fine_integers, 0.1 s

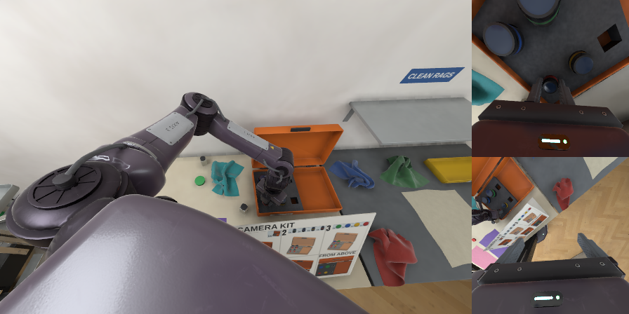R 379 -345 537, 0 0 -100, 0 -100 0, 110. L 402 52 46, 0 0 -100, -17 -99 0, 31. Base. Head 32 54. Camera 118 36 734, 49 31 -81, 52 -85 0
37940,-34481,53657,-31394,1,34,11000,40159,5166,4635,31271,-2639,-1,3084,0,0,0,5499,9488

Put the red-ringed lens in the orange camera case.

37925,-34470,53670,-31404,3,16,11000,40117,5118,4574,31267,-2777,-18,4384,16,4,-3,5481,9483
